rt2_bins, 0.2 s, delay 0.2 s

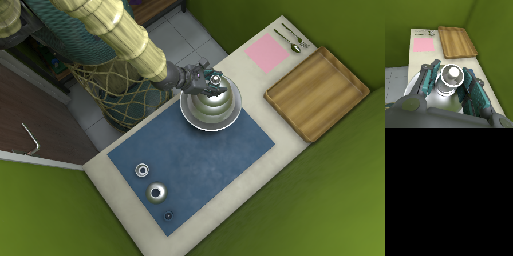R 562 207 333, 31 68 -67, 91 -42 0, 48. Camera 780 -78 1116, -18 15 -97, 63 78 0

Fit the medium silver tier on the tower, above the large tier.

0 128 128 124 128 128 128 175
